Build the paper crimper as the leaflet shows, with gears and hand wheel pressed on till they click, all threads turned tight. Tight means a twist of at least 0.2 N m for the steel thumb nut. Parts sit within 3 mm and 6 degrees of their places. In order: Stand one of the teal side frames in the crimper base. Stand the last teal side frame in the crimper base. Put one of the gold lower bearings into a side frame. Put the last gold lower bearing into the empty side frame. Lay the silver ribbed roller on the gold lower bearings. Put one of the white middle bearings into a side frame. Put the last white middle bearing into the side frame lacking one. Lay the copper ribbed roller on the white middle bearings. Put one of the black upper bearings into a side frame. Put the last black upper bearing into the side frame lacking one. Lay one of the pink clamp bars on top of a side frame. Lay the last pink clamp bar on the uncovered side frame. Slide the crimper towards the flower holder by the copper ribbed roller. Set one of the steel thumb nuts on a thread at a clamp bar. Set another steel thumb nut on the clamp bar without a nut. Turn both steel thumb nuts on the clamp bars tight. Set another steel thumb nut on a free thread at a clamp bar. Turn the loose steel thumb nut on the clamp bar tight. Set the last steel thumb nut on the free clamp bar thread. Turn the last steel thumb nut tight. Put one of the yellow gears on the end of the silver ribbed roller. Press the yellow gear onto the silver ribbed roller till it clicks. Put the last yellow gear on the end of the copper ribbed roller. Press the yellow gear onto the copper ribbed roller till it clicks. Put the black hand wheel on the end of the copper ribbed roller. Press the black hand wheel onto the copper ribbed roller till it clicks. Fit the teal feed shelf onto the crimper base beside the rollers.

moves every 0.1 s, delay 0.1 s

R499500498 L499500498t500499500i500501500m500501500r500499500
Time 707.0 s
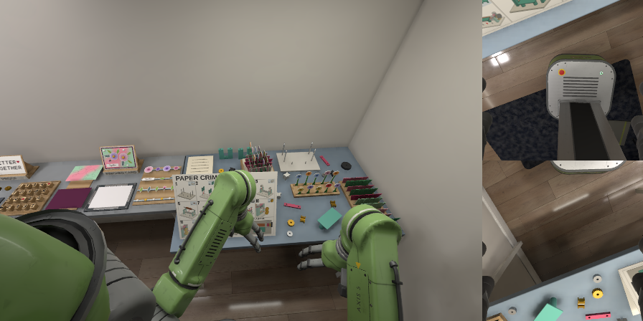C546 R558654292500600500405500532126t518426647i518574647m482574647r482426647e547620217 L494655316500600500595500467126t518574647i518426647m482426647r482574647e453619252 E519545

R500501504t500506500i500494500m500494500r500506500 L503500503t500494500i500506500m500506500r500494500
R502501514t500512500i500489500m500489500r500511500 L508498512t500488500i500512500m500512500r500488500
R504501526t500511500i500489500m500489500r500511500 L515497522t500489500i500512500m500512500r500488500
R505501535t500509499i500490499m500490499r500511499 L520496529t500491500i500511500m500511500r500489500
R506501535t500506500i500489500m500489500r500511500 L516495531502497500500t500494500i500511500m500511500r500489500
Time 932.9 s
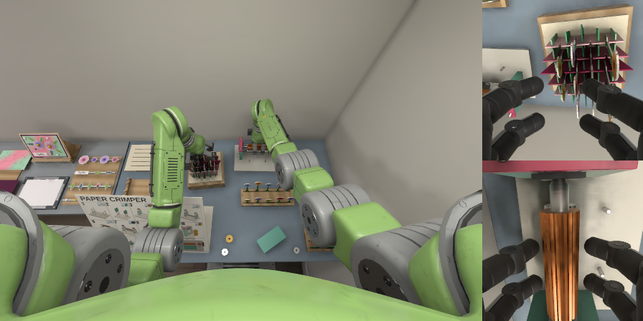C562 R518705377500600500500500400034t518475646i518525646m482525647r482474646e534619305 L460664342513597520401513505031t518523646i518476647m482476647r482524646e449631258 E500562

Rt500504500i500495500m500495500r500504500
Rt500504500i500496500m500495500r500504500
Rt500501500i500495500m500495500r500504500
Rt500506498i500491497m500491497r500508497
Rt500518493i500474488m500474488r500526489
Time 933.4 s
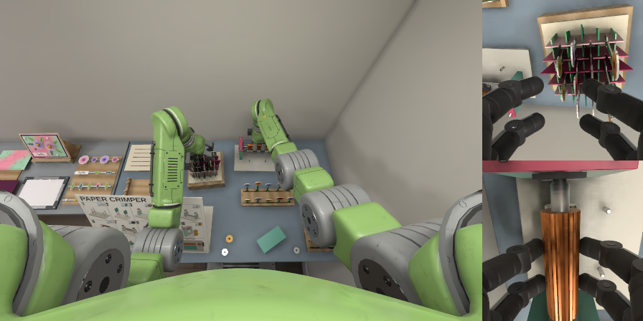C562 R518705377500600500500500400026t518478647i518520647m482520647r482478647e534619305 L460664342513597520401513505031t518523646i518476647m482476647r482524646e449631258 E500562

Rt500530485i500460476m500460476r500541477
Rt500532483i500457473m500457473r500544473
Rr500543474
hold
hold
hold
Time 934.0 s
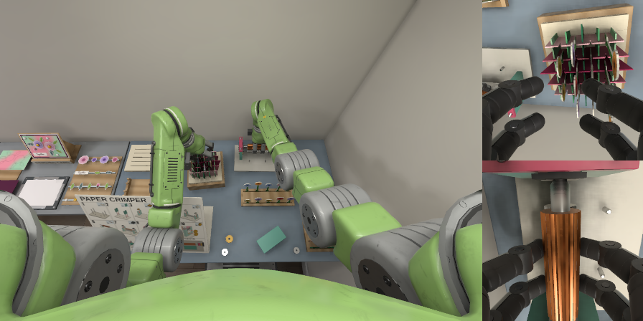C562 R518706377500600500500500400022t518481645i518519646m482518646r482480645e534619304 L460664342513597520401513505031t518523646i518476647m482476647r482524646e449631257 E500562

hold
R500497499
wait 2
R500498499
hold
R500498498
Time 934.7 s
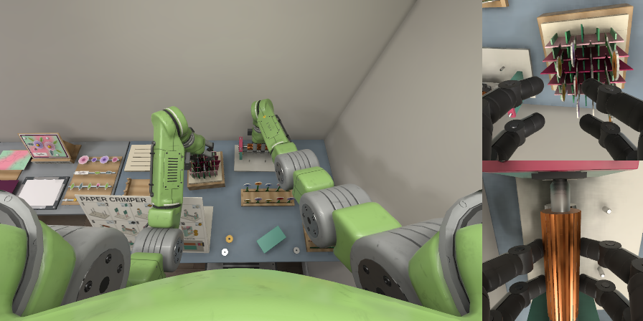C562 R518705377500600500500500400022t518481645i518519646m482518646r482480645e534619305 L460664342513597520401513505031t518523646i518476647m482476647r482524646e449631257 E500562

R500498493500502500500
R499498487500504500500
R498498482500505501500
R498499477499506501500i500460475m500459474
R497499473499506500500
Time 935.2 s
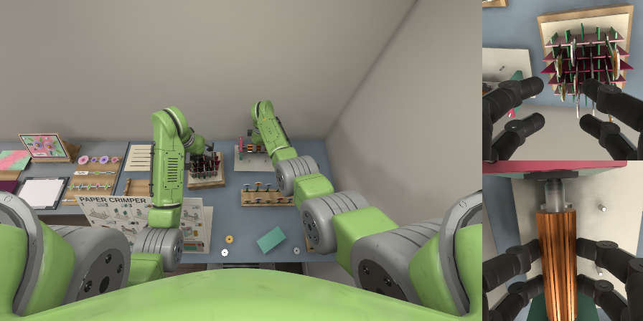C562 R518705373499600501495501400022t518477646i518515645m482516645r482478646e535624296 L460665341513597520401513505031t518523646i518476647m482476647r482524646e449631256 E500562

R496499471499506500500
R496499472499506500500
R497499475499507500500
R497499479499506500500
R497499482499505500500
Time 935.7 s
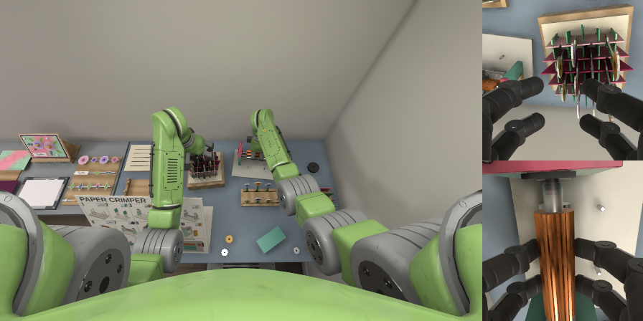C562 R517705365500600501486501401022t518477646i518514645m482515645r482477646e536630289 L460664342513597520401513505031t518523646i518476647m482476647r482524646e449631257 E500562

hold
R498499490
hold
hold
R500498498500500500500 L499497497
hold
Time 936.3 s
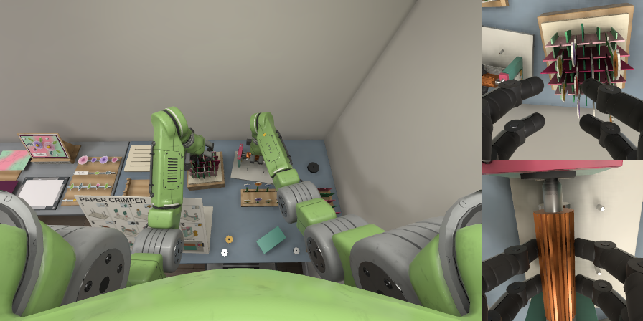C562 R516705361500600501483501401022t518477646i518514645m482515645r482477646e536631286 L460664342513597520401513505031t518523646i518476647m482476647r482524646e449631256 E500562

L500498498
R499498497
hold
R500499499500500500500 L500497499
L500497498
